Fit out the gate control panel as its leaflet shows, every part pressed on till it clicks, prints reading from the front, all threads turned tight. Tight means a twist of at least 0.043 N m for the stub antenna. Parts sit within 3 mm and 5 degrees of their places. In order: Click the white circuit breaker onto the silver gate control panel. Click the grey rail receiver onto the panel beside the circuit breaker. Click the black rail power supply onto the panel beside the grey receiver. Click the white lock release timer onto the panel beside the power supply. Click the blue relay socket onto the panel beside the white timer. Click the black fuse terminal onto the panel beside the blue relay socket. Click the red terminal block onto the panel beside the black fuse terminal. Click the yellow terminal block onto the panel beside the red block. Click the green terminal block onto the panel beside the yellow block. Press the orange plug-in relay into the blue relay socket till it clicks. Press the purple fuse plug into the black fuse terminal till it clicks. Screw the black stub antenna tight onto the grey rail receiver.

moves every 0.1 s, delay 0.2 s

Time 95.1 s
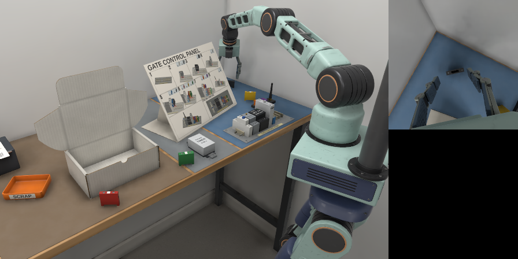C530 R543638631503596529599500488082e572555530

R504516501500502500490
R503519503500502500500
R502519503
R501513502
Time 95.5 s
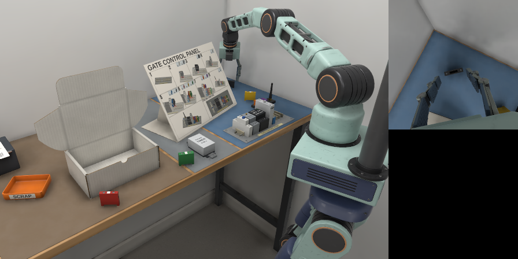C530 R545643631504596529599500486072e572558531

R501506501
hold
R500501500
hold
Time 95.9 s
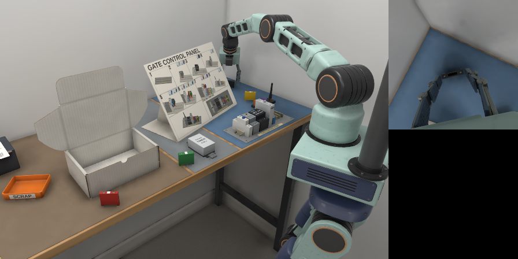C530 R545647632504596529599500486072e572561531

R500500500500500500475
hold
hold
hold
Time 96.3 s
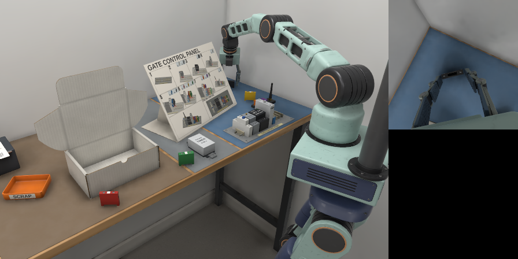C530 R545647632504596529599500486058e572561531

hold
hold
hold
hold
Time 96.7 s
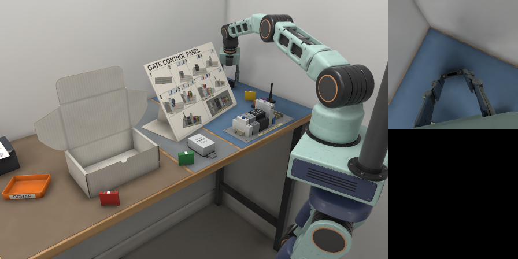C530 R545647632504596529599500486057e572561531

R500499500
R500497500
R500491499500502500500
R501484497500504501500
R504474490499511504500
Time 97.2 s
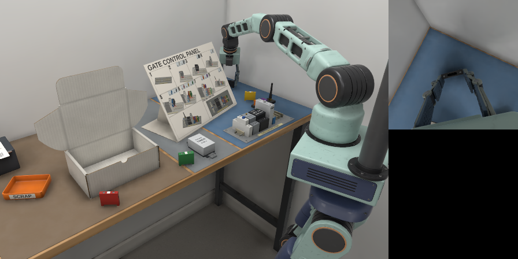C530 R545647632504596529599500485057e572560531

R507467483498520507500
R510465476496529510500
R512469471495535512500
R514476468495539512500
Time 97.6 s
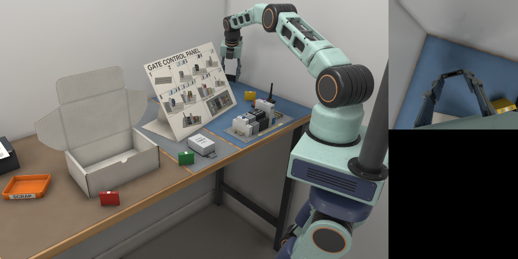C530 R547635627503596527593507464057e574545527

R514485467495540512500
R513493467494540511500
R513498468493540510500
R514500467493541510500
